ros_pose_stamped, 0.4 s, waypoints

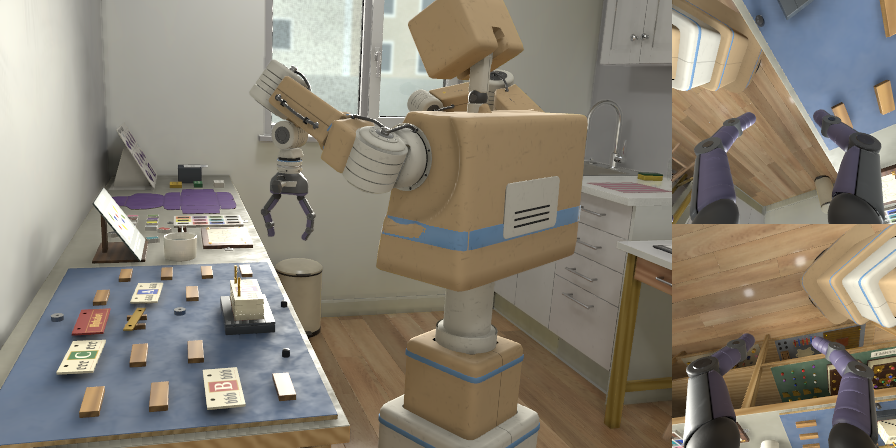R 377 -263 150, 0 0 -100, -71 70 0, 68, tips 0 -43 146, 0 42 147. L 447 120 150, 0 0 -100, 86 52 0, 68, tips 0 43 146, 0 -42 147. Base. Camera -708 1072 518, 70 -68 -22, -69 -73 3
right_pose: {position: {x: 0.3774, y: -0.2627, z: 0.1499}, orientation: {x: 0.387, y: -0.922, z: -0.001, w: 0.002}}
right_gripper: {position: 0.0679}
right_thumb: {thumb_x: 0.0000, thumb_y: -0.0429, thumb_z: 0.1461}
right_index: {index_x: 0.0000, index_y: 0.0416, index_z: 0.1465}
left_pose: {position: {x: 0.4473, y: 0.1203, z: 0.1495}, orientation: {x: -0.492, y: -0.871, z: 0.000, w: 0.001}}
left_gripper: {position: 0.0684}
left_thumb: {thumb_x: 0.0000, thumb_y: 0.0431, thumb_z: 0.1462}
left_index: {index_x: 0.0000, index_y: -0.0419, index_z: 0.1469}
base: {forward: 0.0000, left: 0.0000, turn_left: 0.000}

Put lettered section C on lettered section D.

right_pose: {position: {x: 0.3773, y: -0.2616, z: 0.1504}, orientation: {x: 0.387, y: -0.922, z: 0.000, w: 0.002}}
right_gripper: {position: 0.0689}
right_thumb: {thumb_x: 0.0000, thumb_y: -0.0437, thumb_z: 0.1461}
right_index: {index_x: 0.0000, index_y: 0.0428, index_z: 0.1466}
left_pose: {position: {x: 0.4179, y: 0.2774, z: 0.1481}, orientation: {x: -0.435, y: -0.900, z: 0.001, w: 0.002}}
left_gripper: {position: 0.0689}
left_index: {index_x: 0.0000, index_y: -0.0429, index_z: 0.1468}
